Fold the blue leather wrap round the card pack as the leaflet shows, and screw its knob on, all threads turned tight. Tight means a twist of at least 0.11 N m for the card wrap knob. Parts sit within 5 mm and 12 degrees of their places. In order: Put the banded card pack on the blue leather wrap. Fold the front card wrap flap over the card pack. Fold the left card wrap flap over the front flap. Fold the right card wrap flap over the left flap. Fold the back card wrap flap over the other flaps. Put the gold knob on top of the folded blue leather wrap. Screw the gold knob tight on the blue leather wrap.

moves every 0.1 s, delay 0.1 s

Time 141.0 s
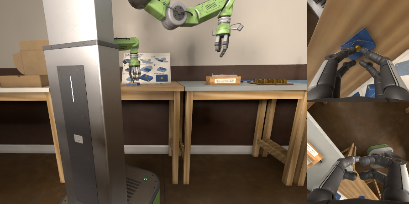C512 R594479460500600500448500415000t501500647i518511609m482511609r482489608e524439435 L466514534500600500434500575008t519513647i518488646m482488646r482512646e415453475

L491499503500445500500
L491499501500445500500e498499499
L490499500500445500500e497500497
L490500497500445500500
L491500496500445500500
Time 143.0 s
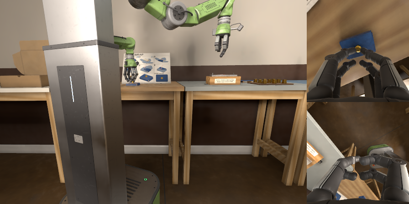C512 R594479460500600500448500415000t501500647i518511609m482511609r482489608e524439435 L459516527500600500580500441008t518512647i518488646m482488646r482512646e409446469

hold
hold
Li500499500m500505500r500495500
hold
Lm500505500r500495500
Lm500505500r500495500
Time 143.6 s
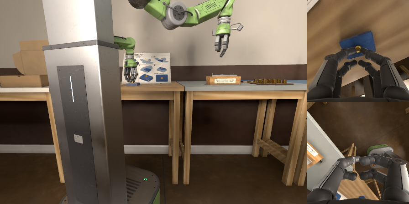C512 R594479460500600500448500415000t501500647i518511609m482511609r482489608e524439435 L459516527500600500580500440009t518512646i518488646m482492647r482508647e409446469

Lt500494497i500507497m500508496r500492496
L498502499500503500500t500494498
L497502500500513500500i500508498m500507496r500493496
L495502502499526500500
L494502505499540500500
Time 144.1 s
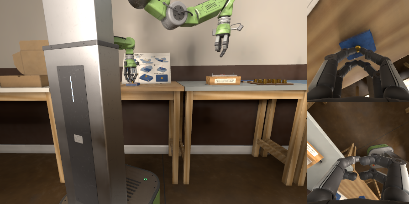C512 R594479460500600500448500415000t501500647i518511609m482511609r482489608e524439435 L459516528500600501572500431006t519511646i518489645m482494646r482506646e409447468

L494502507500550500500
L495502508500555500500
L497502509500556501500
L499502509500556501500
L501502509500556501500
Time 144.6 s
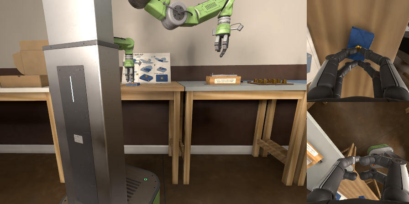C512 R594479460500600500448500415000t501500647i518511609m482511609r482489608e524439435 L457516532500600501488501401005t519511646i518490646m482494646r482506646e410449470

L503502508499556500500e506507508
L504502507499556500500
L506502505500556500500
L507502504501556500500
L508502502500556500500
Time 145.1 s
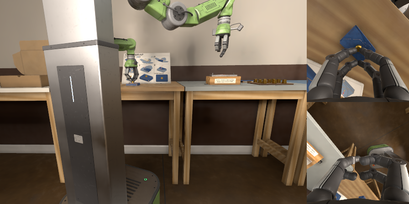C512 R594479460500600500448500415000t501500647i518511609m482511609r482489608e525440435 L460516536500600500409500458004t519510646i518490646m482494646r482506646e413451474

L509502499500556501500
L509502497500556500500
L508502496500556500500
L507502494500556500500
L506502492500556500500
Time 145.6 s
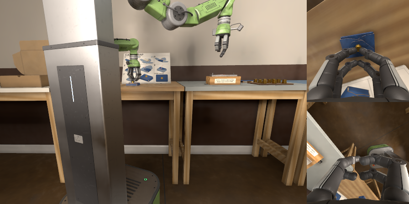C512 R594479460500600500448500415000t501500647i518511609m482511609r482489608e525440435 L465516536500600500411500547004t519510646i518490646m482494646r482506646e416453477

L505502490500556499500
L503502489500556499500
L501502489500556500500
L499502488500556500500
L496502488500556500500
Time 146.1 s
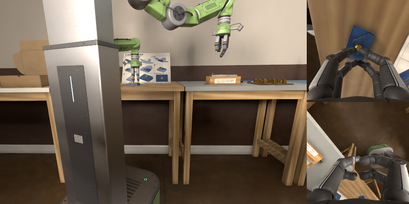C512 R594479460500600500448500415000t501500647i518511609m482511609r482489608e525440435 L468516531499600500503500600003t519509645i518490646m482494646r482506646e415454475

L494502489500556499500
L492502491499557500500t500496498i500507497m500508496r500492496
L491502492499553500500t500495498i500509496m500509496r500490496
L494502495500534500500t500494498i500510496m500511495r500489495
Lt500493497i500511495m500512494r500488494
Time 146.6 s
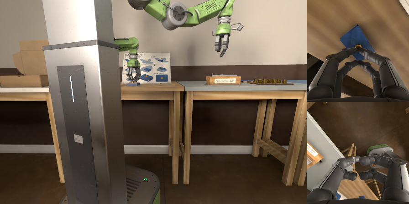C512 R594479460500600500448500415000t501500647i518511609m482511609r482489608e525440435 L465516526500600500584500554003t519509645i518490646m482494646r482506646e412457471

L498502499t500492497i500513495m500513494r500487494
Lt500492496i500514493m500514493r500486493
Lt500491496m500515493r500485493
L498498499t500494497i500511495m500510495r500490495
L498495499t500499500i500504499m500500499r500499499
L499494500t500503501i500498501m500494501r500506501
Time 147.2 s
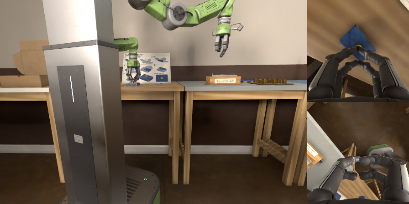C512 R594479460500600500448500415000t501500647i518511609m482511609r482489608e525440435 L465516526500600500586500551003t519509645i518490646m482494646r482506646e411457470

L500495500500497499500t500504501m500494501r500506501
L501497501500486500500
L503498503500473500500
L504499505500459500500
L505500507500449500500
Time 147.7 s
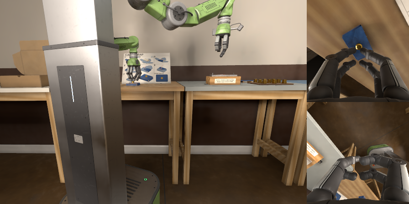C512 R594479460500600500448500415000t501500647i518511609m482511609r482489608e525440435 L466514527500600500569500573008t519513646i518488647m482488646r482512647e412456471

L503500509500444500500
L501499510500444499500
L499499509500443499500
L497500509500443500500
L495500508500443500500
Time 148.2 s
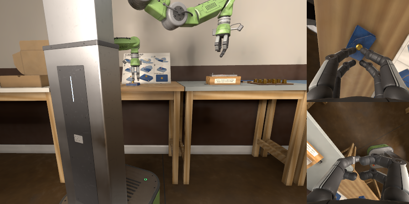C512 R594479460500600500448500415000t501500647i518511609m482511609r482489608e525440435 L468514532500600500473500596008t519513646i518488647m482488647r482512647e415453475

L493499507500443500500
L491499506500443500500
L490500505500443500500
L490500502500443500500
L490499500501443500500
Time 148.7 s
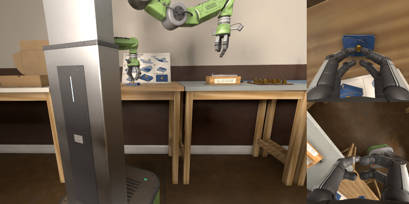C512 R594479460500600500448500415000t501500647i518511609m482511609r482489608e525440435 L464514536500600500403500524008t519513646i518488647m482488647r482512647e415450476

L489500498500444500500
L490500497500444500500
L491499495500443500500
L492499493500443500500
L494500491500443500500
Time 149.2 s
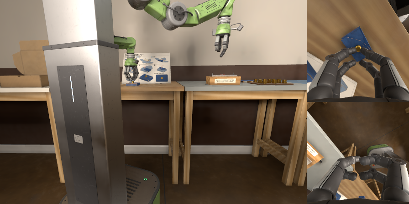C512 R594479460500600500448500415000t501500647i518511609m482511609r482489608e525440435 L459514535500600500430500428008t519513646i518488647m482488647r482512647e413447474

L495500490500443500500
L498500490500444500500
L499500490500443500500
L502500491500443500500
L503499492500443500500
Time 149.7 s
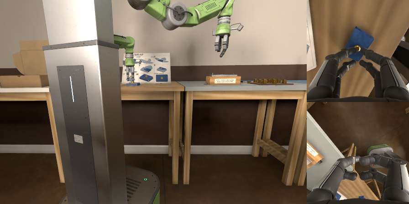C512 R594479460500600500448500415000t501500647i518511609m482511609r482489608e525440435 L458514530500600500528500404008t519513646i518488647m482488647r482512647e410444470

L505499493500443500500
L505500493500447500500
L503503496500466500500
L501505498
L499506499
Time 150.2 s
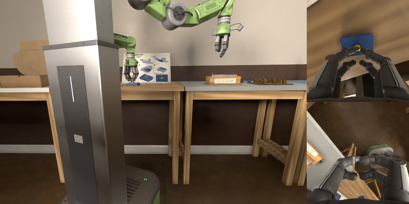C512 R594479460500600500448500415000t501500647i518511609m482511609r482489608e525440435 L460515527500600500589500455008t519513646i518488647m482488647r482512647e410440470

L499505500
L499505499
hold
L499504499499500500500i500498502
hold
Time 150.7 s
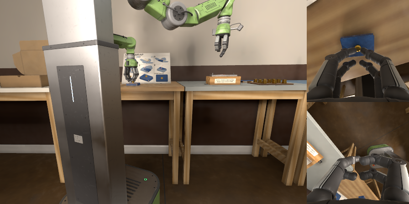C512 R594479460500600500448500415000t501500647i518511609m482511609r482489608e525440435 L460516527500600501590501456007t519513646i518489645m482488647r482512647e410441470

Li500497502
L499501499
L499498499i500497503
L499496499i500497502
L499494500i500501500
L499496499
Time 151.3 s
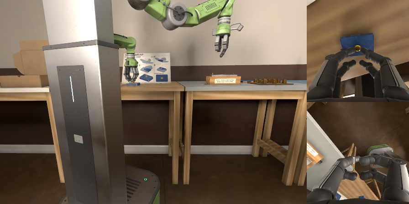C512 R594479460500600500448500415000t501500647i518511609m482511609r482489608e525440435 L460515527500600500590500456010t519513646i518486648m482488647r482512647e410440470

hold
L499499499i500501499
hold
Lt500503500i500497499m500497500r500503500
Lt500505500i500494500m500494500r500506500
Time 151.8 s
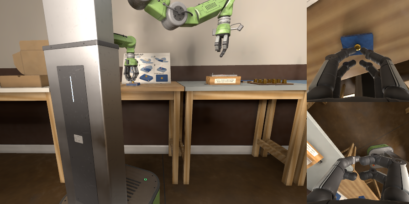C512 R594479460500600500448500415000t501500647i518511609m482511609r482489608e525440435 L460514527500600500590500456009t519513646i518488647m482488647r482512647e410440470

hold
hold
hold
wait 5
L499501501t500496500i500505500m500505500r500495500
L499502503
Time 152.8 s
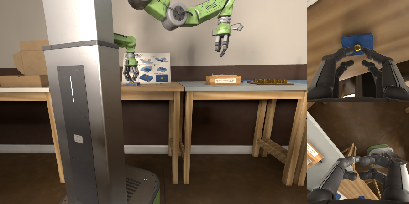C512 R594479460500600500448500415000t501500647i518511609m482511609r482489608e525440435 L460514527500600500590500456019t519518646i518482647m482482647r482518647e410440470

Lt500496500i500505500m500505500r500495500
Lt500495498i500509497m500508497r500491497
Lt500499500i500501500m500501500r500499500
Lt500496498i500507497m500507497r500493497
Lt500501501i500497501m500498501r500503501
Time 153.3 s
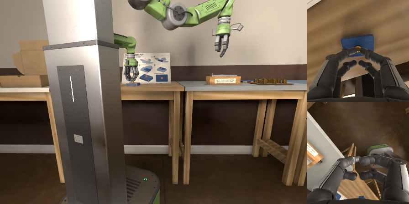C512 R594479460500600500448500415000t501500647i518511609m482511609r482489608e525440435 L461515528500600500590500456004t519511645i518491645m482490645r482509645e411440470

hold
Lm500496502
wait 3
L499501499
hold
L499502500
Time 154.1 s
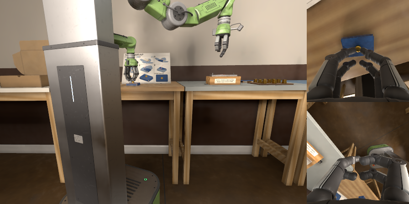C512 R594479460500600500448500415000t501500647i518511609m482511609r482489608e525440435 L461515528500600500590500456008t519512646i518488646m482488647r482512646e411440470

L499503500
L499504499
L499504499
L498503499
L498503499
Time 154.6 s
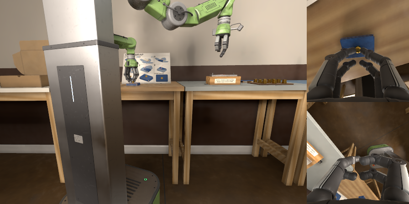C512 R594479460500600500448500415000t501500647i518511609m482511609r482489608e525440435 L461516528500600500590500456008t519512646i518488646m482488647r482512646e411441470

hold
Li500499501
Lt500501500i500498501m500503500r500498500
Lm500505500r500496500
Lm500505500
Lm500505500r500496500
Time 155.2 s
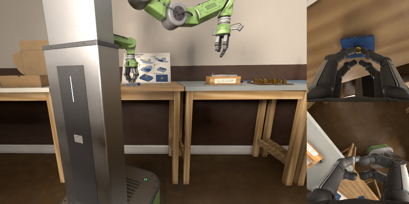C512 R594479460500600500448500415000t501500647i518511609m482511609r482489608e525440435 L461516528500600500590500456008t519512646i518488646m482490647r482510646e411441470

Lt500501501m500504500r500496500
Li500499501m500501500r500499500
L498503499499503500500t500495498i500507497m500509495r500492496
L496503499500513500500i500507498
L495503501500526500500m500508496
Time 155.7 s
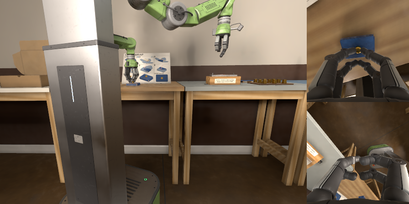C512 R594479460500600500448500415000t501500647i518511609m482511609r482489608e525440435 L460516528500600500589500454008t519512646i518488645m482494647r482507646e411441470

L493503503499541500500
L492503505499551500500
L494503507500556501500
L495503508500557501500
L497503508500558501500
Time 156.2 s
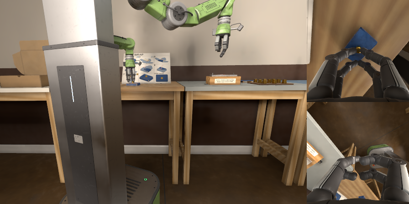C512 R594479460500600500448500415000t501500647i518511609m482511609r482489608e525440435 L458516531500600501524501403006t519512646i518490645m482495646r482507646e410443470

L499503508500557501500
L500503508500557501500
L502503508500557500500
L504503507500557501500
Re500499500 L505503505500557501500e506509507
